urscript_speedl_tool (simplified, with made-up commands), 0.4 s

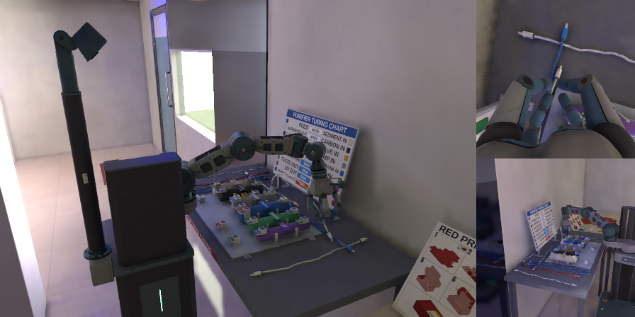R 330 649 1208, 16 97 -19, -98 17 6, 22, tips 0 -20 158, 20 0 157, 0 20 157, -21 0 157. Base. Camera 728, -1 32 95, 100 2 0

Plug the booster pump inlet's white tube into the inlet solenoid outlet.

speedl(in_tool([0.028, -0.014, 0.093, -0.03, -0.02, 0.01]), a=5)
rq_move(220)
set_thumb([0.000, 0.000, 0.000])
set_index([0.000, 0.000, 0.000])
set_middle([0.000, 0.000, 0.000])
set_ring([0.000, 0.000, 0.000])
set_base([0.000, 0.000, 0.000])
